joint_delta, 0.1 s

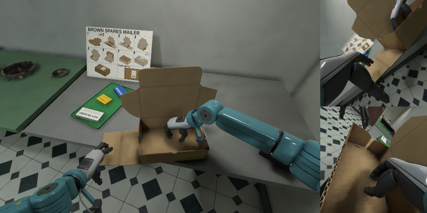R joints 58 27 -69 79 70 -50 -22, 524 -65 817, 0 0 -100, 43 90 0, 33, tips 15 21 124, 21 68 125, 4 69 125. L joints 12 55 -53 130 -17 -57 72, 397 202 831, 32 -5 -95, -94 13 -32, 96, tips 15 12 123, 21 -106 124, 4 -106 126. Torso joints 321. Base. Head 0 45. Camera 143 0 1380, 71 0 -70, 0 -100 0

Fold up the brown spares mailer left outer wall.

R488498498485505515481497t499503500i500501500m500500500 L356424485457164488648500t500500500i500500500m501500499 T498 B500500500 E501500
